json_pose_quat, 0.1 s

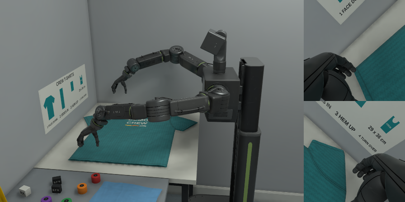R 655 -291 178, -1 0 -100, 100 -4 -1, 66, tips 13 0 105, 18 79 105, 3 78 105, -10 79 102, -24 80 90. L 686 254 86, 0 0 -100, -100 4 0, 66, tips 13 0 105, 18 -79 105, 3 -78 105, -10 -79 102, -23 -80 90. Base. Camera 200 1500 775, 13 -93 -34, -99 -13 -3
{"right": {"position": [0.655, -0.291, 0.178], "rotation": [0.004, -0.722, -0.692, 0.002], "gripper": 0.066, "thumb": [0.013, 0.000, 0.105], "index": [0.018, 0.079, 0.105], "middle": [0.003, 0.078, 0.105], "ring": [-0.010, 0.079, 0.102], "little": [-0.024, 0.080, 0.090]}, "left": {"position": [0.686, 0.254, 0.086], "rotation": [0.002, 0.691, -0.723, 0.000], "gripper": 0.066, "thumb": [0.013, 0.000, 0.105], "index": [0.018, -0.079, 0.105], "middle": [0.003, -0.078, 0.105], "ring": [-0.010, -0.079, 0.102], "little": [-0.023, -0.080, 0.090]}, "base": [0.000, 0.000, 0.000]}

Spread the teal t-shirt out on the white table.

{"right": {"position": [0.661, -0.322, 0.138], "rotation": [0.001, -0.723, -0.691, 0.001], "thumb": [0.013, 0.000, 0.104], "index": [0.018, 0.078, 0.105], "middle": [0.003, 0.079, 0.105], "little": [-0.023, 0.080, 0.090]}, "left": {"position": [0.688, 0.254, 0.076], "rotation": [0.001, 0.691, -0.722, 0.001], "thumb": [0.013, 0.000, 0.104]}}
